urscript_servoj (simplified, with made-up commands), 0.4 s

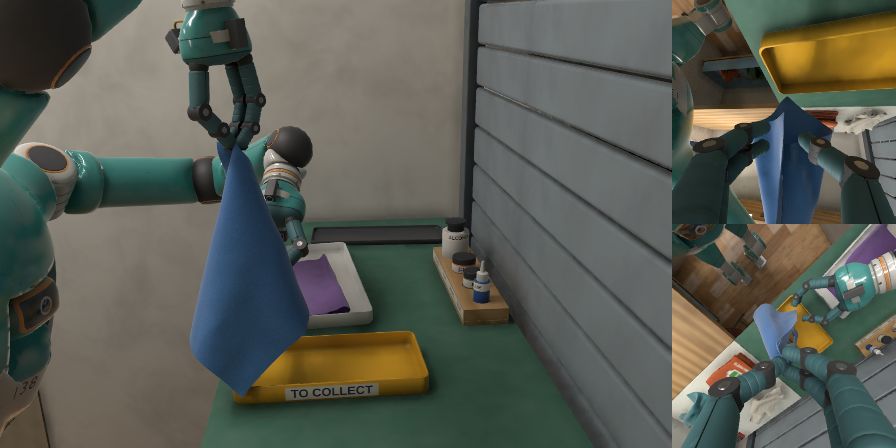R joints 162 54 -85 88 128 -104 25, 434 -51 340, 9 -1 -100, 68 74 5, 0, tips 0 -5 143, 12 6 145, -12 5 145. L joints 88 61 -37 108 121 -69 -134, 453 17 142, -22 -80 -56, 97 -26 0, 30, tips 0 25 146, 12 -23 147, -12 -23 147. Torso joints 341. Base. Camera 497 -819 477, 7 95 -31, 100 -8 -3
right: servoj([2.8350, 0.9389, -1.4811, 1.5306, 2.2274, -1.8189, 0.4344])
right: rq_move(255)
right: set_thumb([0.000, -0.005, 0.143])
right: set_index([0.012, 0.006, 0.145])
right: set_middle([-0.012, 0.005, 0.145])
left: servoj([1.5282, 1.0645, -0.6499, 1.8790, 2.1161, -1.2069, -2.3365])
left: rq_move(193)
left: set_thumb([0.000, 0.025, 0.146])
left: set_index([0.012, -0.023, 0.147])
left: set_middle([-0.012, -0.023, 0.147])
set_torso([0.341])
set_base([0.000, 0.000, 0.0000])

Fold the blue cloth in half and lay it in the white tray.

right: set_thumb([0.000, 0.004, 0.138])
right: set_index([0.012, -0.003, 0.141])
right: set_middle([-0.012, -0.003, 0.141])
left: servoj([1.5242, 1.0224, -0.6812, 1.9031, 2.0577, -1.1630, -2.3014])
left: rq_move(194)
left: set_thumb([0.000, 0.024, 0.146])
set_base([0.000, 0.000, -0.0001])
